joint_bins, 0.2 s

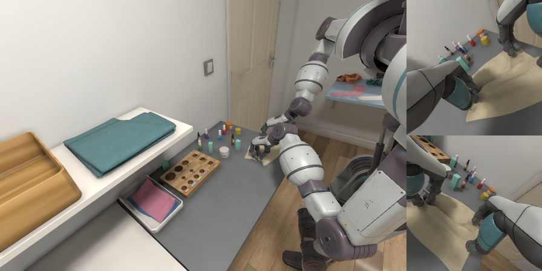R joints 39 89 -98 135 -16 -57 115, 270 -414 43, 1 0 -100, 96 -29 1, 56, tips 21 19 153, 30 96 155, 6 96 154. L joints 15 5 -67 110 -17 -80 42, 335 -251 20, 0 0 -100, -90 43 0, 0, tips 21 -48 152, 30 -65 155, 7 -68 153. Torso joints 563. Base. Camera 355 606 755, 28 -78 -57, -96 -27 -9

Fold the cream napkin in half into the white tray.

127 124 128 124 128 128 129 121 128 128 128 128 128 128 128 128 128 128 128 128 128 128 128 128 0 128 128 128 128 128 128 128 128 128 128 128 128 128
